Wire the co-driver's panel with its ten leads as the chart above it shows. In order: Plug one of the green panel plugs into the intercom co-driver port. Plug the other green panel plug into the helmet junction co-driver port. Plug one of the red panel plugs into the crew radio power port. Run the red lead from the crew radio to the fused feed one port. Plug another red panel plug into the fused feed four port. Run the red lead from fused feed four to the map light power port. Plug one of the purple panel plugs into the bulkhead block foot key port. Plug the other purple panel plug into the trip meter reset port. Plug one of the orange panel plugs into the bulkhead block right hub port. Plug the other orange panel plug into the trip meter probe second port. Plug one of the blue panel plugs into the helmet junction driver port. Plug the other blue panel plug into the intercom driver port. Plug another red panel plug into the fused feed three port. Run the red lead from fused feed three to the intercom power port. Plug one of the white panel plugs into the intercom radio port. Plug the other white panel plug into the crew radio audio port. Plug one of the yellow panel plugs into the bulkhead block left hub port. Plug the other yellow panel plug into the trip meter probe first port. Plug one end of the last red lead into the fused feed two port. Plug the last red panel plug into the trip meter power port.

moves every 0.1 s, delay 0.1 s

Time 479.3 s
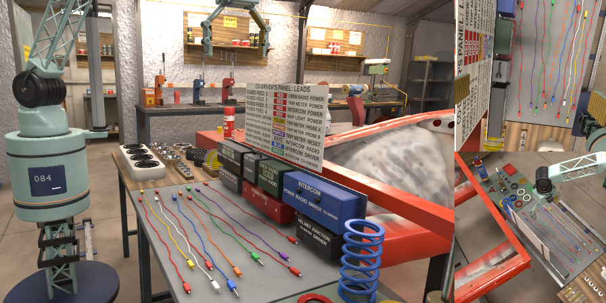C513 R509483521500600500409500459176e398373552

hold
R500498500
R500493500e500493500
R500487500e500486500
R500481500e500481500
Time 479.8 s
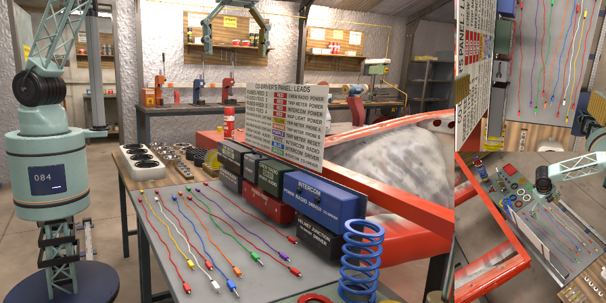C513 R509481521500600500409500459176e397372552

R500477500e500480500
R500475500e499479500
R500476500e499479500
R500479500e500479500
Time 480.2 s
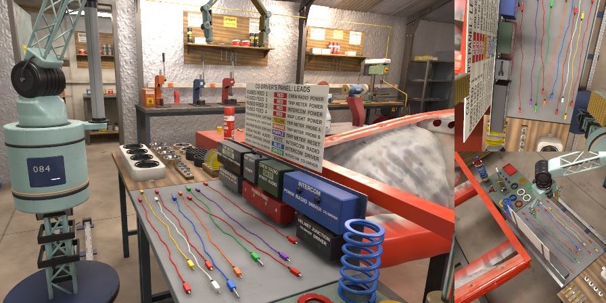C513 R509470521500600500409500459176e397364552

R500480500e500479500
R500479500e500479500
R500479500e500479500
R500480501e500479500
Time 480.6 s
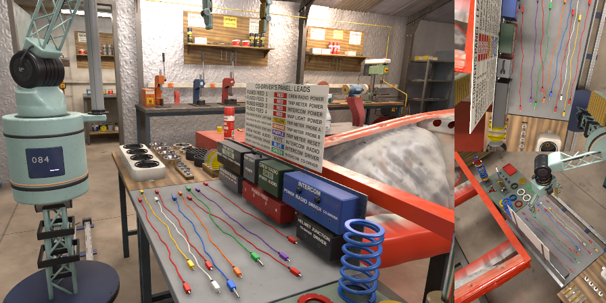C513 R509461521500600500409500459176e397354552

R500480501e500479500
R500479500e500479500
R500479499e500479500
R500480500e500479500
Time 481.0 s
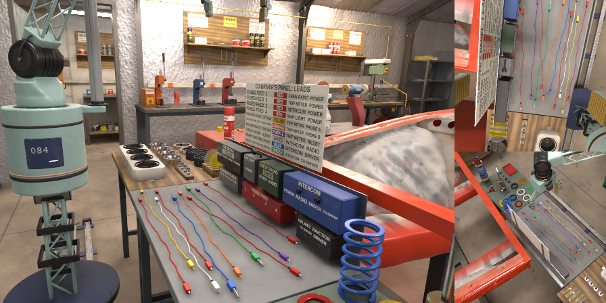C513 R509451521500600500409500459176e397343552

R500479500e500479500
R500481500e501480500
R500486500e501481500
R500494500e501488500
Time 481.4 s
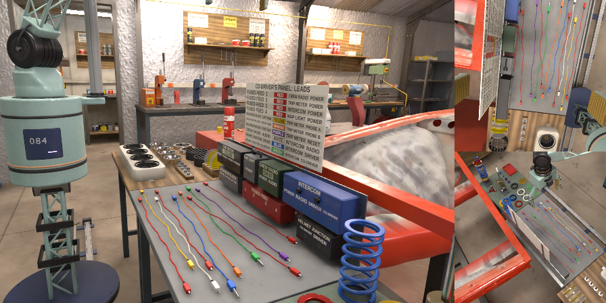C513 R509443521500600500409500459176e397334552

hold
R500500500
hold
hold
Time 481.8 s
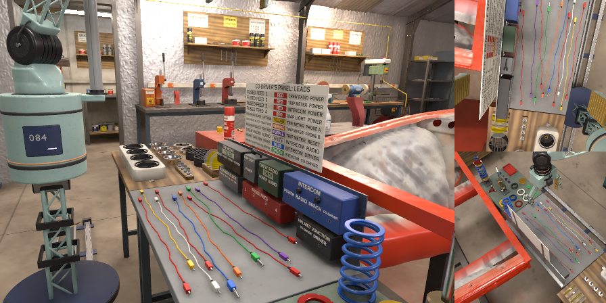C513 R509443521500600500409500459176e398333552

hold
B500500502
B500500506
B500500508
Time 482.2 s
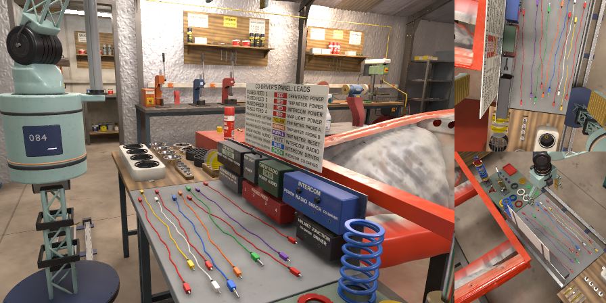C513 R509443523500600500409500458176e398333552

hold
hold
hold
R501504495499500500500
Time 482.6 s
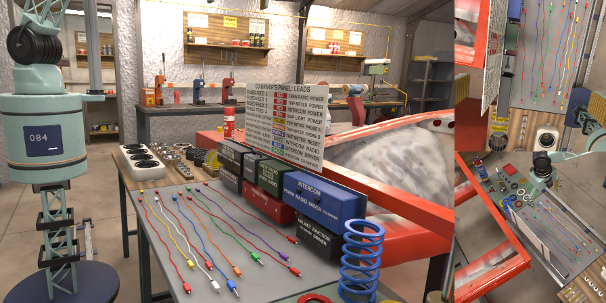C513 R510443524500600500410500457176e398333553

R503509489498499499500
R504516480497498498500
R505521471496498498500
R506527463494497498500
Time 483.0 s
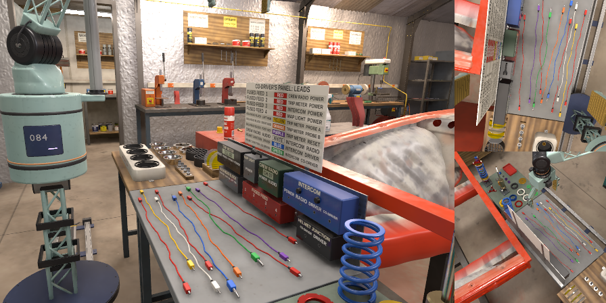C513 R511448518501600497410500456176e399334552

R507532457493496497500
R505533456492496496500
R504532455491495496500
R504532456491494496500
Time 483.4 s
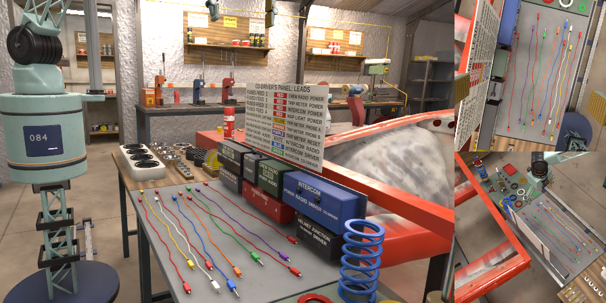C513 R514463497505599487414498449176e404339544

R503533456491494496500
R501534455491494496500
R501534456491493497500
R500534457491492497500
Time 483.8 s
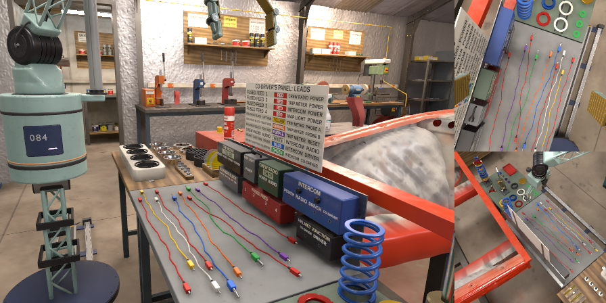C513 R515478478511597478419495441176e408343537

R498535458491491496500
R497536459491490496500
R496538460491489497500
R496540462492488497500
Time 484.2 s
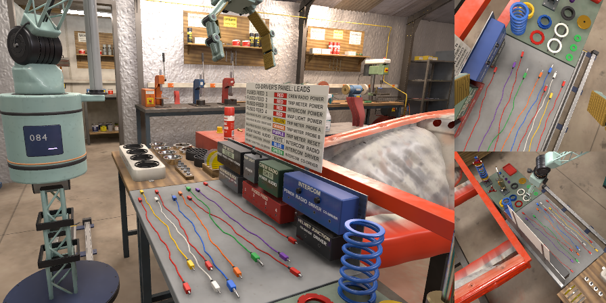C513 R514492462517594471427492432176e410347530

R494540464492487496500
R491542467493486496500
R491545472494484496500
R489547477495483496500
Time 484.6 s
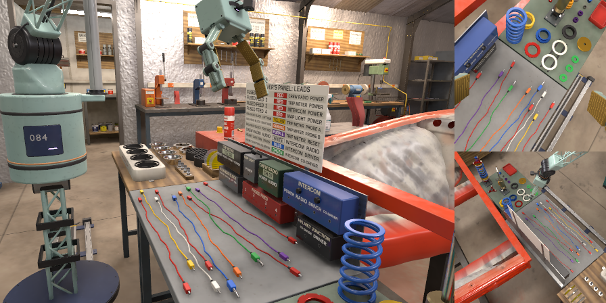C513 R512510447527590467442487419176e413353520

R487546482496483495500
R486544489497483495500
R486543496498483495500
R484541504500482494500
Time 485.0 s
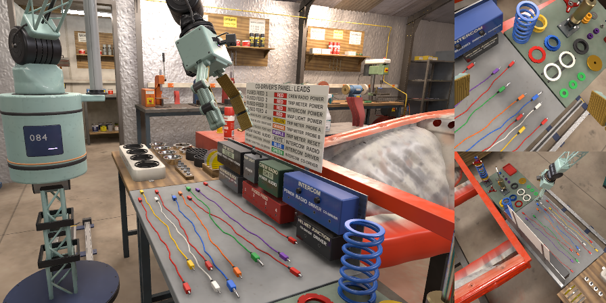C513 R506533441541587471467485407176e415363504

R481540510502482493500
R478539519503482493500
R479536524504483493500
R477531529506483492500
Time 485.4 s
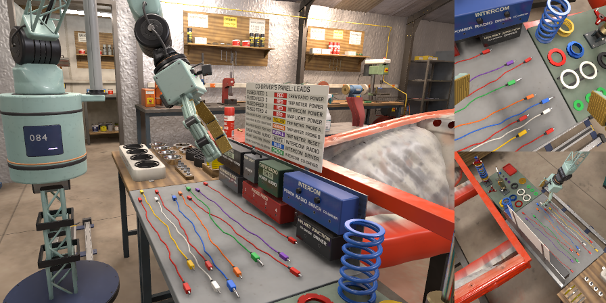C513 R497549447554583485491489401176e414371492

R476527534507483491500
R474521538508484490500
R474517542509485489500
R473510544510485489500
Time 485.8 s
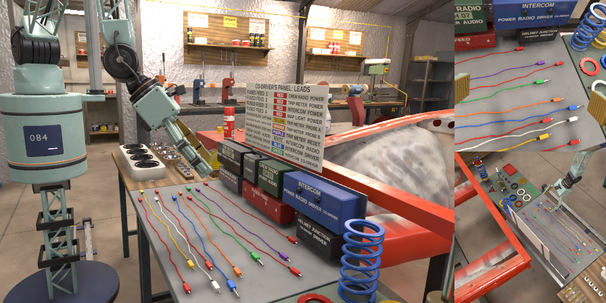C513 R488557461564576502509495401176e412378482

R473505545511486488500
R472498546512487487500
R472494545513488487500
R475490540512489487500
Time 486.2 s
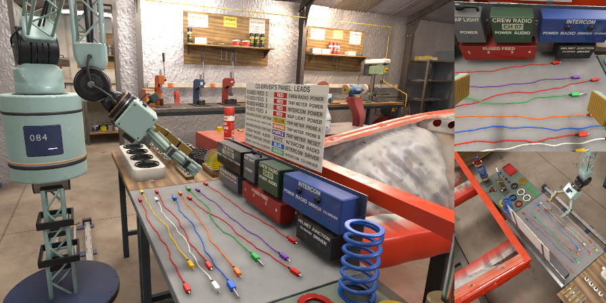C513 R475558482575561525528505404176e406388467

R479488534511491488500
R485489525509493491500
R490492516507495494500
R495496508505497496500
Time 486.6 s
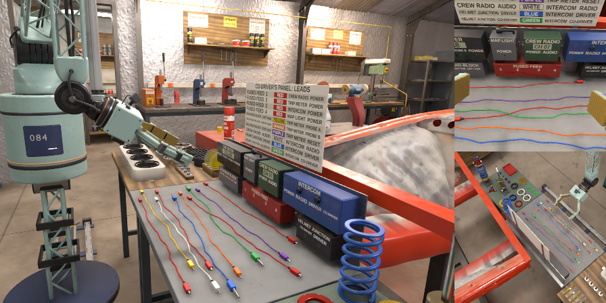C513 R468554493579549537537511408176e403394460

hold
R500499501
hold
hold
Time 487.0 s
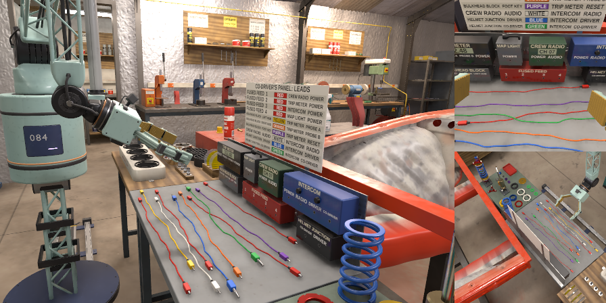C513 R467553494579547539538512408176e402396459

hold
R500502503500497500474
R499505508499495501460
R499509515498492502460
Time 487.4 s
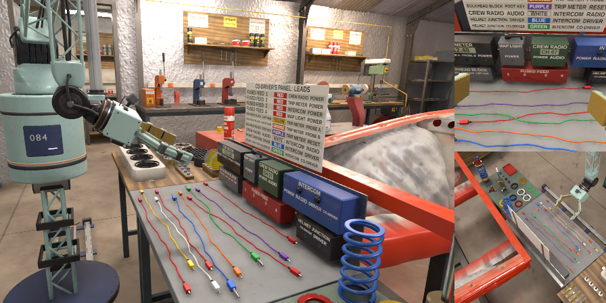C513 R467554495578547542541512410176e403396459

R499511522498489502460
R500515527497485503460
R499517531496483504460
R499518533496482504460
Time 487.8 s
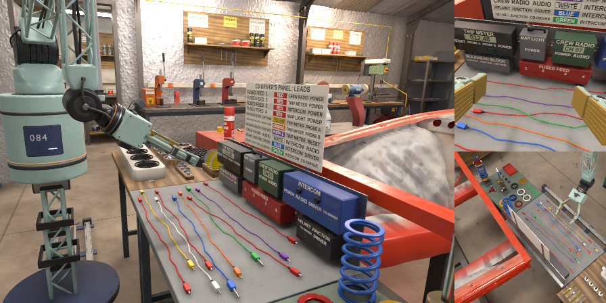C513 R467560507566552555559510420122e409398463

R499518533496482503460
R499518533496482503460
R499517533495482503460
R498518533495482503460
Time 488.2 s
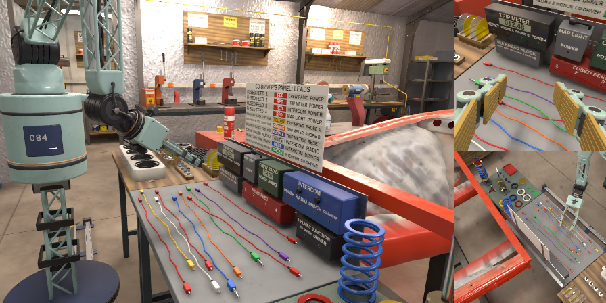C513 R466568521548557567578508438064e420402471

R498518533495482503460
R499518532495482502500
R499517532494482501500
R499518532494482501500
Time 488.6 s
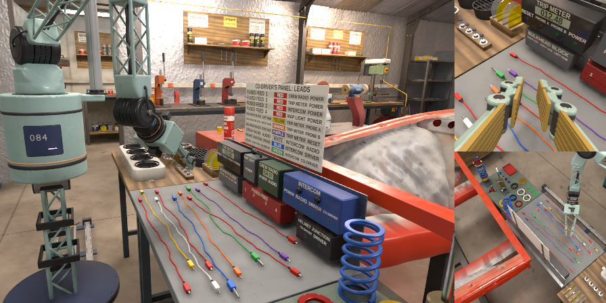C513 R466576535527563572592506461024e433405482

R498518533494482501500
R498518533495482501500
R499517532495482500500
R499517532494483499500
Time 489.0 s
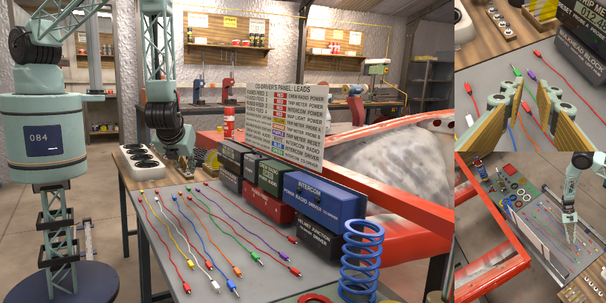C513 R465584550507569572599504487024e445409497

R499518533494483499500
R498518533494483499500
R499518532495483499500
R499519529495483498500
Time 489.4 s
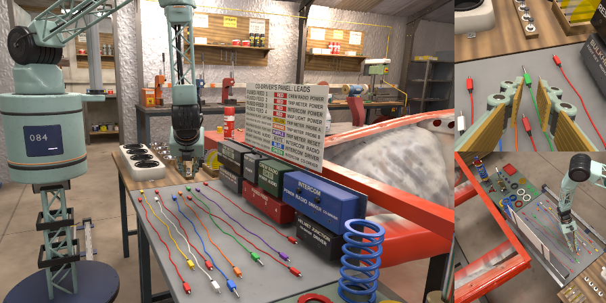C513 R465591562492573567600502509024e453412510

R498520527495484498500
R498519521496486498500
R498517516497489498500
R498514509498493498500
